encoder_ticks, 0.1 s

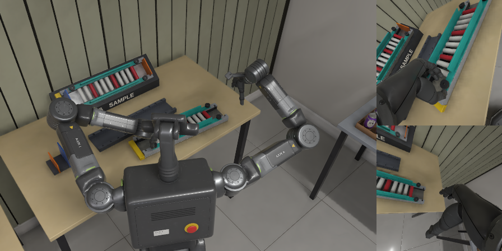R joints 119 71 -72 105 -94 94 -147, 474 -368 267, 0 0 -100, 100 0 0, 96, tips 15 -12 123, 21 106 124, 4 106 125, -13 107 122, -28 104 102. L joints 127 23 -112 126 65 -66 97, 425 12 70, 0 0 -100, -97 25 0, 33, tips 15 -23 124, 23 -71 125, 6 -71 125, -10 -41 66, -21 -39 60. Torso joints 188. Base. Camera -640 95 1260, 69 -15 -71, -19 -98 3
3406,2859,1232,3241,975,3116,371,96,15,-12,123,21,106,124,4,106,125,-13,107,122,-28,104,102,3490,2314,770,3486,2787,1296,3151,33,15,-23,124,23,-71,125,6,-71,125,-10,-41,66,-21,-39,60,188,0,0,2048

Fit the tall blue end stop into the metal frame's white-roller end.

3408,2858,1233,3241,975,3118,372,96,15,-12,123,21,106,124,4,106,125,-13,107,122,-28,104,102,3544,2427,763,3522,2834,1348,3021,28,15,-25,125,23,-67,125,6,-67,125,-10,-41,66,-21,-39,59,188,0,0,2048
